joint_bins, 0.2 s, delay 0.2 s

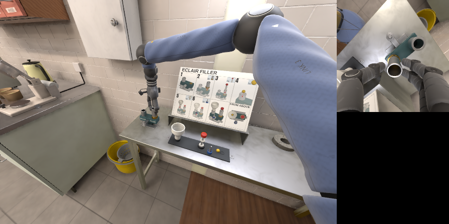R joints 116 1 -110 83 -74 28 142, 781 177 132, 0 0 -100, 87 49 0, 40, tips 0 -31 176, 15 31 178, -15 31 178. Torso joints 642. Camera 146 8 563, 82 9 -57, 11 -99 0

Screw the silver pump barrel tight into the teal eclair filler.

134 126 118 129 139 135 52 72 128 128 128 128 128 128 128 128 128 128
